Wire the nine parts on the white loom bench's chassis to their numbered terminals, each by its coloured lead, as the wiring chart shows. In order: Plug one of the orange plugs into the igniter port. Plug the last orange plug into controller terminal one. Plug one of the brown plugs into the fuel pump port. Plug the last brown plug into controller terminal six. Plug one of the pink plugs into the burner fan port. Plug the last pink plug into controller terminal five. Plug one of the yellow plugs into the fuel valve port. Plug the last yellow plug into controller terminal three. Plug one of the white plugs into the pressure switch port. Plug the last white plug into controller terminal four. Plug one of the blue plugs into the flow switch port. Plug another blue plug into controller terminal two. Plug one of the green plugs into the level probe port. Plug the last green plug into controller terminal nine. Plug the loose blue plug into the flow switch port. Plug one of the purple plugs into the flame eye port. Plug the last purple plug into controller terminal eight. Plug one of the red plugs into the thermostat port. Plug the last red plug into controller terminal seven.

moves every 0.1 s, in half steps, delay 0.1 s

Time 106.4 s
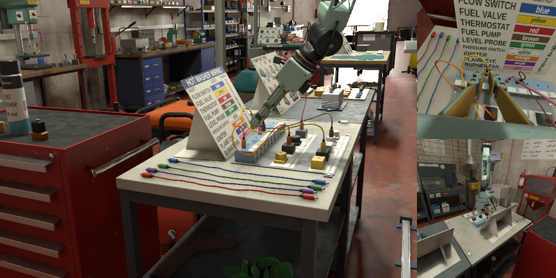C516 R539581596443579525540500592014e614411524

R500510500
R500502500
hold
hold
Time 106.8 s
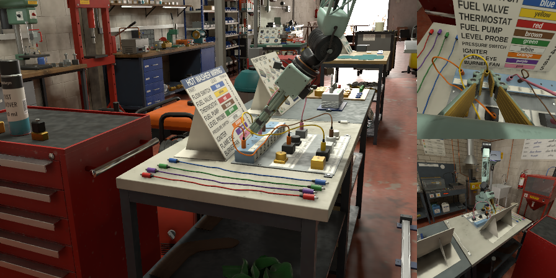C516 R539584596444579525540500591014e612412527

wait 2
R500508500
R499514499
R497516500
R500512500
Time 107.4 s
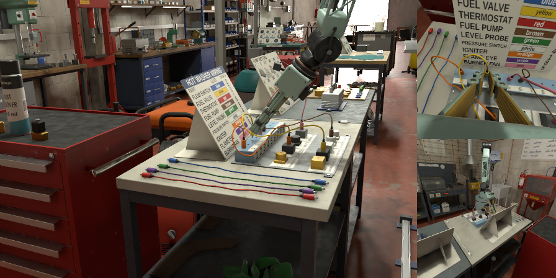C516 R539586596444579525540500591014e611413528

R500512500
R500512500
R500514500
R500516500
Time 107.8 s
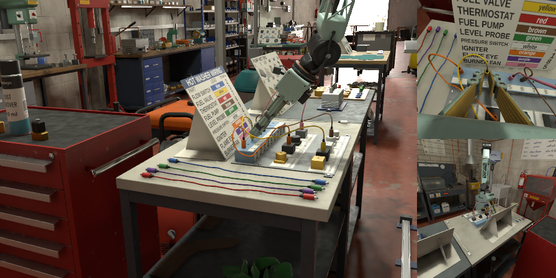C516 R539588596444579525540500591014e610415531

R500520500
R500522500500500497500
R500520500
R500514500
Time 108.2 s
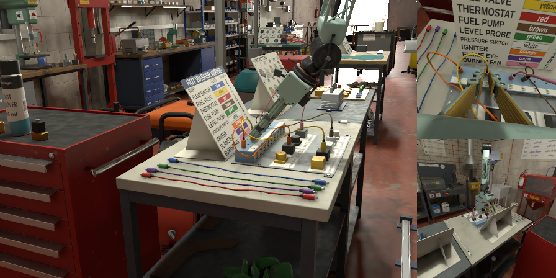C516 R539591596443578526540499592014e609416532

hold
hold
R500504500
R500500500
